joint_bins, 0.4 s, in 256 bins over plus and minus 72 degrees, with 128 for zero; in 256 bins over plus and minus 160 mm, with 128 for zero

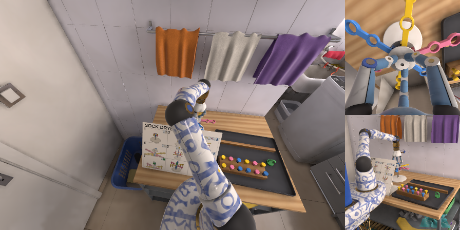R joints -45 59 -61 82 53 71 121, 594 100 155, 0 1 -100, -80 -60 -1, 23, tips 0 -20 144, 18 2 143, -15 15 144. Torso joints 594. Base. Camera 18 164 797, 66 11 -74, 17 -99 0

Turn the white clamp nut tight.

128 128 128 128 128 128 128 51 128 118 132 142 127 133 120 142 134 128 128 128 128
